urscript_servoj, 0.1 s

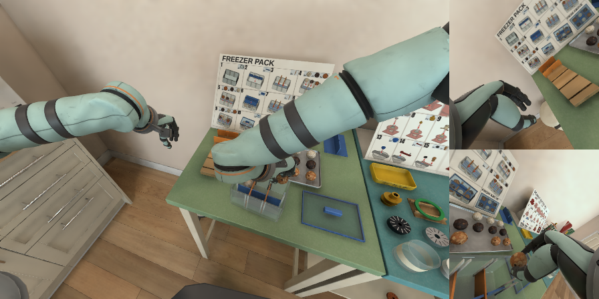R joints 128 21 -113 108 -126 118 -58, 432 -71 118, 14 -24 -96, 47 -84 28, 15, tips 12 20 105, 12 59 105, 5 37 56. L joints 67 82 -50 128 89 -90 93, 478 250 153, 0 0 -100, -100 -1 0, 18, tips 12 -24 105, 20 -55 105, 5 -54 105. Torso joints 235. Base. Camera 149 18 500, 67 15 -72, 19 -98 -2
servoj([2.2350, 0.3698, -1.9774, 1.8780, -2.1967, 2.0646, -1.0133]) # right
rq_move(208) # right
set_thumb([0.012, 0.020, 0.105]) # right
set_index([0.012, 0.059, 0.105]) # right
set_middle([0.005, 0.037, 0.056]) # right
servoj([1.1730, 1.4294, -0.8719, 2.2332, 1.5469, -1.5695, 1.6202]) # left
rq_move(199) # left
set_thumb([0.012, -0.024, 0.105]) # left
set_index([0.020, -0.055, 0.105]) # left
set_middle([0.005, -0.054, 0.105]) # left
set_torso([0.235])
set_base([0.000, 0.000, 0.0000])

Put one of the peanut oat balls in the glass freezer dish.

servoj([2.2121, 0.3529, -1.9840, 1.8687, -2.2055, 2.0581, -0.9949]) # right
rq_move(254) # right
set_thumb([0.013, 0.025, 0.104]) # right
set_index([0.013, 0.055, 0.104]) # right
servoj([1.1726, 1.4294, -0.8718, 2.2323, 1.5467, -1.5687, 1.6192]) # left
rq_move(197) # left
set_index([0.020, -0.055, 0.106]) # left
set_base([0.000, 0.000, 0.0001])
